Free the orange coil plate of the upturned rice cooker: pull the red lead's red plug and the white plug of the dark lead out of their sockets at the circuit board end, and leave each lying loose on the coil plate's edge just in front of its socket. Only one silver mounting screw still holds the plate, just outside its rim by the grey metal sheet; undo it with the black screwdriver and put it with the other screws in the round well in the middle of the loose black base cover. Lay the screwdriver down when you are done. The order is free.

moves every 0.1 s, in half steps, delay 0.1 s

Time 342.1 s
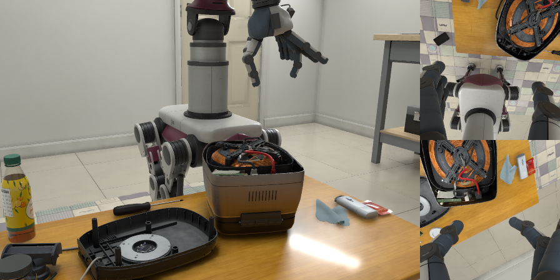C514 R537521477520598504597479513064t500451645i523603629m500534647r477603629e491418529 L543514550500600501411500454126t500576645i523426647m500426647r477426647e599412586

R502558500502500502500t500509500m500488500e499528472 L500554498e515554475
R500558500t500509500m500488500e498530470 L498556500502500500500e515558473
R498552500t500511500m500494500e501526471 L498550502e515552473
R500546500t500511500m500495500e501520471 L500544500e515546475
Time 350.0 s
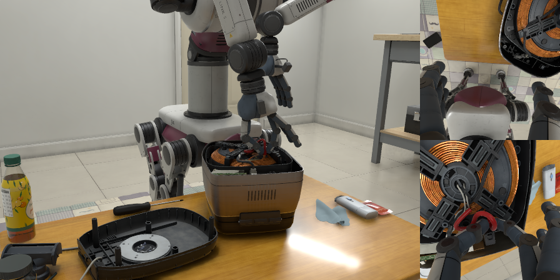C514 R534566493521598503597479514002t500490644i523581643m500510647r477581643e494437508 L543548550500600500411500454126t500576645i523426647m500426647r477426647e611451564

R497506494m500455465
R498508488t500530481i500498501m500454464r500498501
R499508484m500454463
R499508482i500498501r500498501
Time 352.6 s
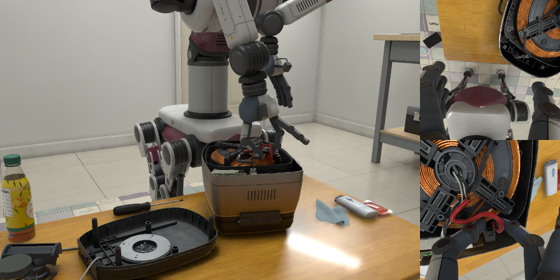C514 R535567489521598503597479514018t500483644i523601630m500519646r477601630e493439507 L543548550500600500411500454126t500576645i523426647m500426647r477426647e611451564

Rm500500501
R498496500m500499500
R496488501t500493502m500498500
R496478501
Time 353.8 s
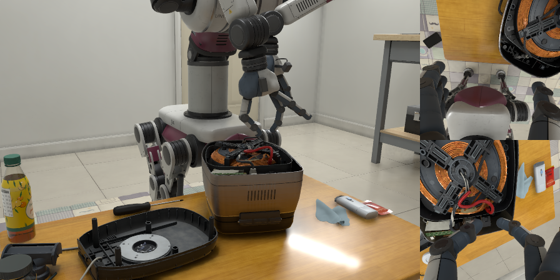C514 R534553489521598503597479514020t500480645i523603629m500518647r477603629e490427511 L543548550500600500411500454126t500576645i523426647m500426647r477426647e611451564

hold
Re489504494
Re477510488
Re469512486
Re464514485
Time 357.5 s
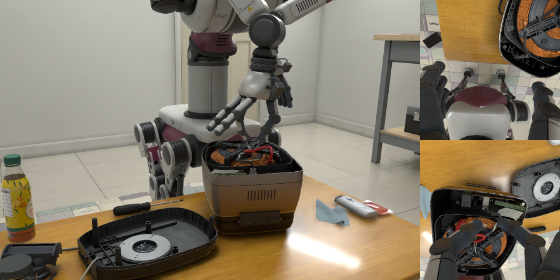C514 R526554474491600497407490464021t500480645i523603629m500518647r477603629e486437505 L543548550500600500411500454126t500576645i523426647m500426647r477426647e611451564

R498500500500500500500
hold
hold
hold
R502512500
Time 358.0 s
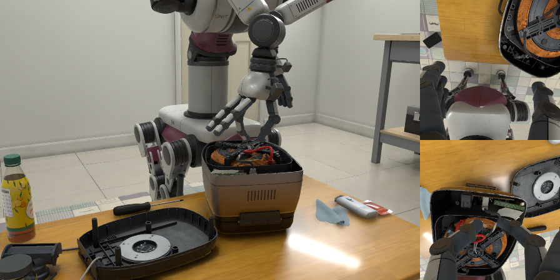C514 R526554474491600497407490465021t500480645i523603629m500518647r477603629e486437505 L543548550500600500411500454126t500576645i523426647m500426647r477426647e611451564

R502526500
R504546501500502500500
R504558501
R502554502
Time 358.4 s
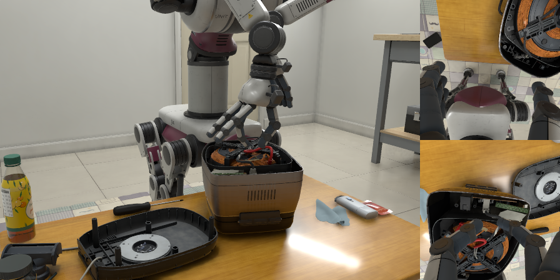C514 R526559474491600497407490465021t500480645i523603629m500518647r477603629e488440505 L543548550500600500411500454126t500576645i523426647m500426647r477426647e611451564

R502542500498500498500
R502532500
R502528502e501524496
R500526500
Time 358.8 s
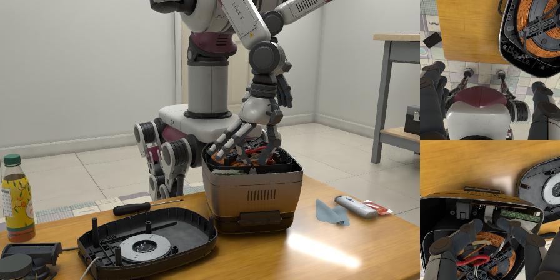C514 R527569474491600496407490465021t500480645i523603629m500518647r477603629e492449504 L543548550500600500411500454126t500576645i523426647m500426647r477426647e611451564

R498522500
R500514500
hold
hold
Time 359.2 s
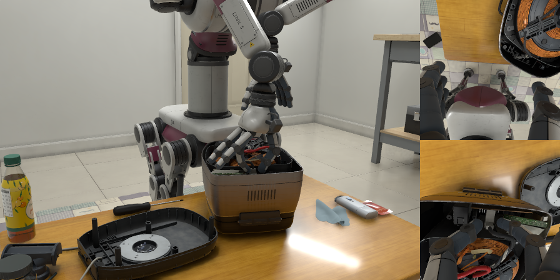C514 R527573475491600496407490466020t500480645i523603629m500518646r477603629e492451503 L543548550500600500411500454126t500576645i523426647m500426647r477426647e611451564

R498502502
R499504504502500500500
R497506507
R497506507m500502501
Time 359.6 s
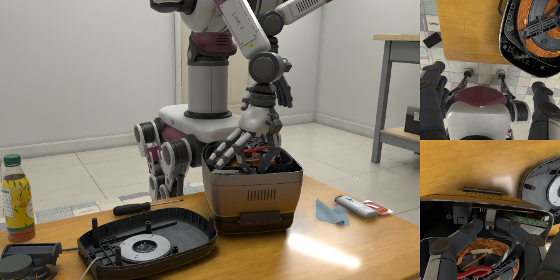C514 R527573475491600497407491465019t500480645i523603629m500516646r477603629e492451503 L543548550500600500411500454126t500576645i523426647m500426647r477426647e611451564

R497504507m500503501
R499504504m500504502
R500500502m500502501
hold
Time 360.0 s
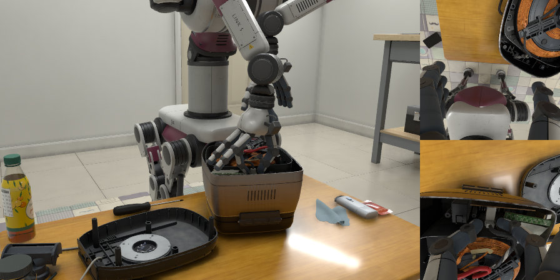C514 R526574476491600497407491465021t500480645i523603629m500519647r477603629e492451503 L543548550500600500411500454126t500576645i523426647m500426647r477426647e611451564

Rt500506500m500494500
hold
Rm500493499
Rt500506500m500492499
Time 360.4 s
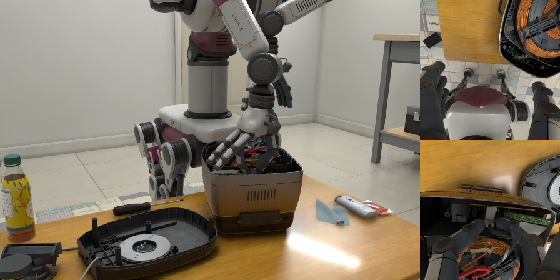C514 R526574476491600497407491465014t500484645i523603629m500516648r477603629e492451503 L543548550500600500411500454126t500576645i523426647m500426647r477426647e611451564

Rt500504498i500499501m500492497r500499501
Rt500515493i500496504m500476489r500496504
Rt500526486i500494505m500461476r500494505
Rt500534479i500494505m500453464r500494505
R500500502t500532480i500494505m500455465r500494505
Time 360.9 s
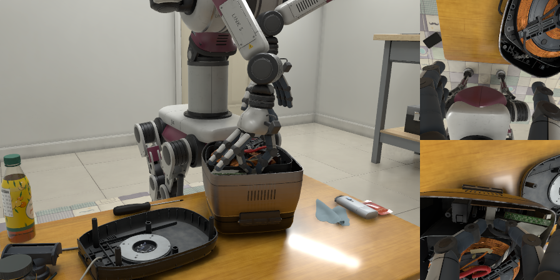C514 R526574476491600497407491465006t500487644i523600632m500512646r477600632e492451503 L543548550500600500411500454126t500576645i523426647m500426647r477426647e611451564

R498498502i500494505m500455466r500494505
R498494502i500493505r500493505
R498492502
R500488502
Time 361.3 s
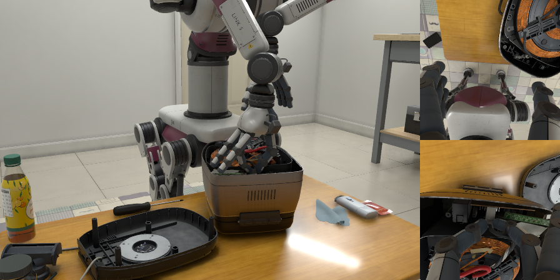C514 R526574476492600497407491465005t500488644i523591638m500511645r477591638e492451503 L543548549500600500411500454126t500576645i523426647m500426647r477426647e611451564

R500486502i500496503r500496503
R500482502i500495503r500495503
R501482504
R500488502i500499500r500499500
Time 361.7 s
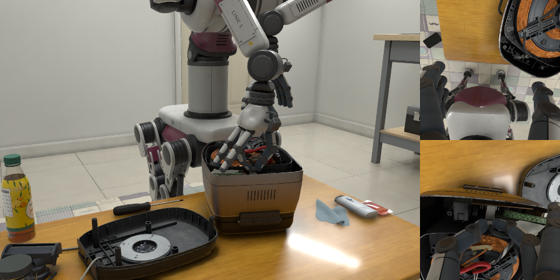C514 R526571476492600497407491465005t500488644i523586642m500511645r477586642e492449504 L543547550500600500411500454126t500576645i523426647m500426647r477426647e611450564

R500486500i500499500r500499500
R500484500i500498501r500498501
Ri500496502r500496502
hold
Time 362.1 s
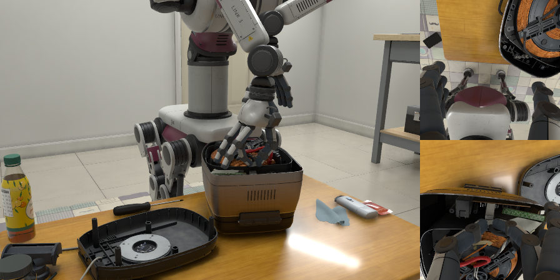C514 R526569476492600497407491465005t500488644i523584643m500511646r477584643e491447504 L543548550500600500411500454126t500576645i523426647m500426647r477426647e611451564

hold
Ri500497501r500497501
hold
R499500504500494502500
R499498506500484502500i500498501r500498501
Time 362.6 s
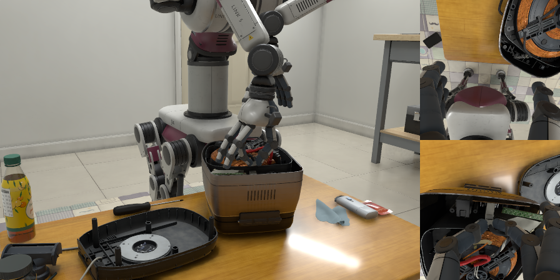C514 R526569476492600497407491465005t500488644i523579644m500511646r477579644e491447504 L543548549500600500411500454126t500576645i523426647m500426647r477426647e611451564

R500498510500470500500
R500496512500458500500
R501496514500452500500e492492500
R503494514500448500500e489494498
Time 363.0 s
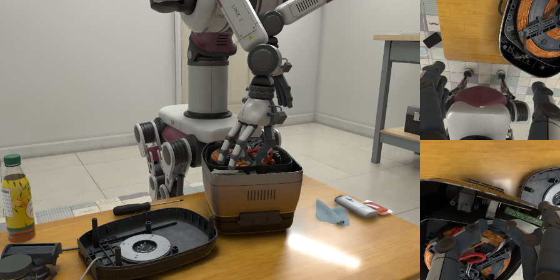C514 R526569478492600495418491443005t500488644i523578645m500511646r477578645e490446504 L543548549500600500411500454126t500576645i523426647m500426647r477426647e611451564

R501494514498446500500e487490498
R497494515498448500500
R497492517500448500500
R497488517500448500500
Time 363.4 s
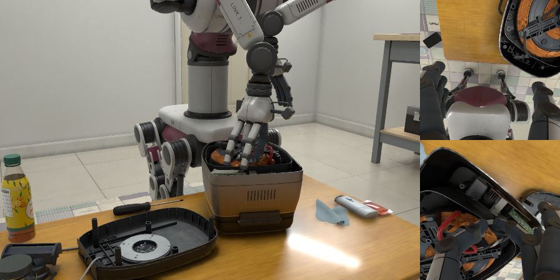C514 R526568481495600492446491417005t500489643i523578645m500512646r477578645e488444503 L543548549500600500411500454126t500576645i523426647m500426647r477426647e611451564

R495488517500448500500
R493492516500448502500
R491492514500448502500e475494497
R489490514500448500500
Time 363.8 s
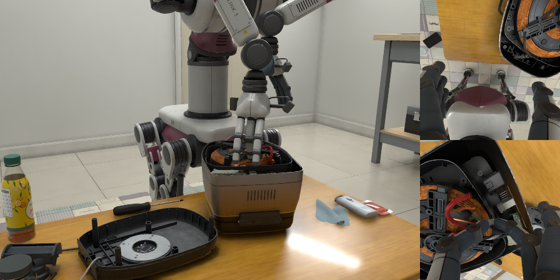C514 R525567484498600491482491402005t500491643i523578645m500513647r477578645e484441503 L543548549500600500411500454126t500576645i523426647m500426647r477426647e611451564

R488492512500450500500t500528482m500452463
R490494510500452500500
R491496508500464500500
R493496505500478500500
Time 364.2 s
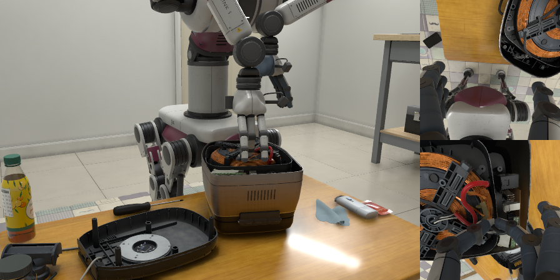C514 R523565486502600491518491402004t500492642i523578645m500514647r477578645e480440503 L543548549500600500411500454126t500576645i523426647m500426647r477426647e611451564

R496496503500490500500
hold
R500498502500508500500
R504500499500516502500
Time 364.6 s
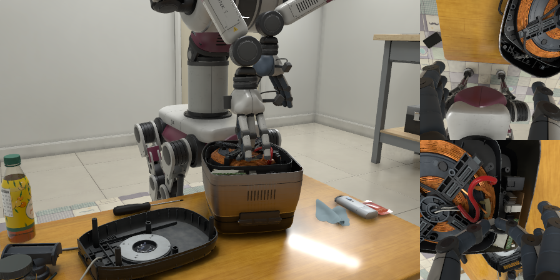C514 R522565487503600491524491403004t500492642i523578645m500514648r477578645e479440503 L543548549500600500411500454126t500576645i523426647m500426647r477426647e611451564

R507502497500530502500
R511504494498542500500e521506502
R511508492498546500500e523510502
R509512492500546500500
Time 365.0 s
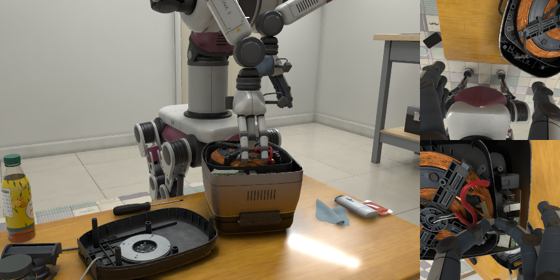C514 R524566485500600491502491400004t500492642i523578645m500514647r477578645e483442503 L543548549500600500411500454126t500576645i523426647m500426647r477426647e611450564

R507510493500536500500
R503506495500524500500
R502502498
hold
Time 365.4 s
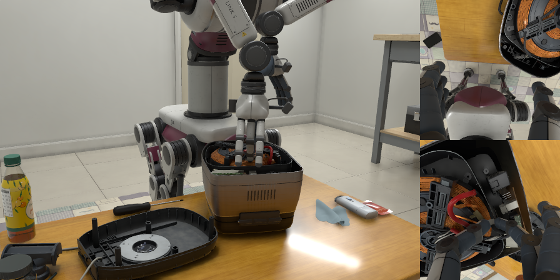C514 R525568484498600491481491402004t500492642i523578645m500514647r477578645e485443503 L543548550500600500411500454126t500576645i523426647m500426647r477426647e611451564

hold
hold
R500500500t500524486i500503499m500455467r500503499
Rt500511495i500512494m500472484r500512494
Rt500494501i500519488m500496496r500519488
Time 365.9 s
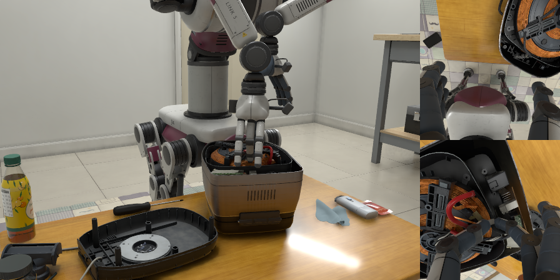C514 R525568484498600491480491402004t500491642i523579645m500514647r477579645e485443503 L543548550500600500411500454126t500576645i523426647m500426647r477426647e611451564

Rt500488503i500517489m500505499r500517489
Rt500488502i500513491m500506499r500513491
Rt500488503i500509493m500505500r500509493
Rt500488503m500504500
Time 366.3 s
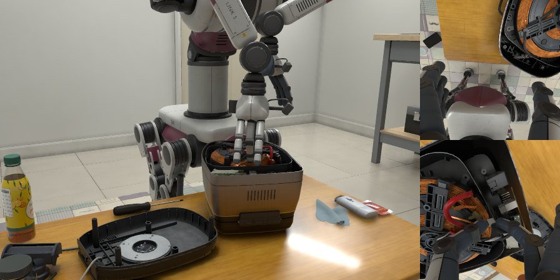C514 R525568484498600491480491402014t500486643i523599632m500518646r477599632e485443503 L543548550500600500411500454126t500576645i523426647m500426647r477426647e611451564

Rt500487502
R501496506t500487502
R501486506500502500500t500486502
R501476506
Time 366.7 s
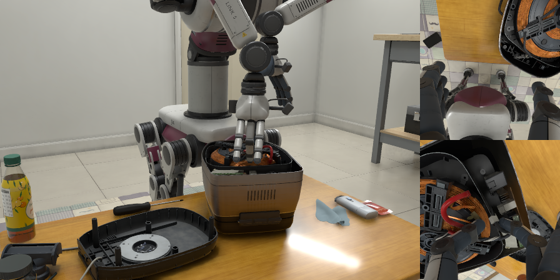C514 R525568483498600491480491402020t500482644i523602630m500520646r477602630e485442503 L543548549500600500411500454126t500576645i523426647m500426647r477426647e611451564

R501468506t500488502
R499460506t500490502m500499500
R499446504t500492502m500498500e475464507
R498448500t500502501m500497500e473466507
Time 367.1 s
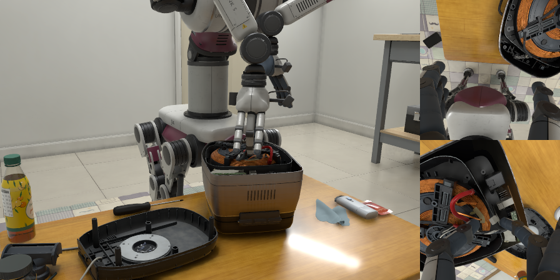C514 R525562484498600491479491403032t500473645i523602629m500522647r477602629e484438504 L543548549500600500411500454126t500576645i523426647m500426647r477426647e611450564

R500462500t500507499e483478505
R502476500t500509499e491486504
Rm500499500e496496501
R500498500
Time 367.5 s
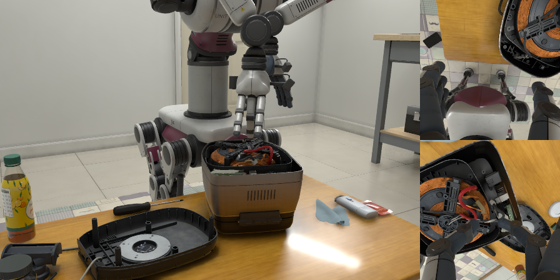C514 R525553484498600491479491403025t500477646i523602629m500520647r477602629e480433506 L543548550500600500411500454126t500576645i523426647m500426647r477426647e611451564

hold
hold
R500504498500492500500t500504500m500496500
R501510494502480502500t500506498i500499500m500491497r500499500
